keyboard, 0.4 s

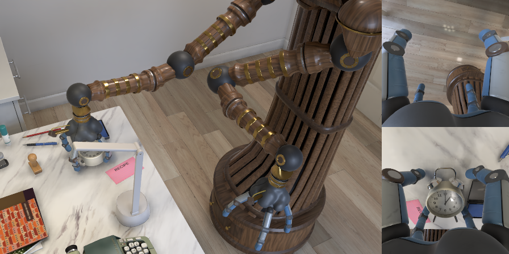R -332 1148 1038, -3 100 -2, 29 2 96, 134, tips 0 -76 179, 76 0 179, 0 77 179, -77 0 179. L 292 1165 773, -21 96 -17, -97 -19 13, 195, tips 0 110 179, 110 0 179, 0 -110 179, -110 0 179. Camera 1183, 4 69 72, 100 -6 0

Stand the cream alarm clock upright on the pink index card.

R> a1 r1 i2 l3 x1
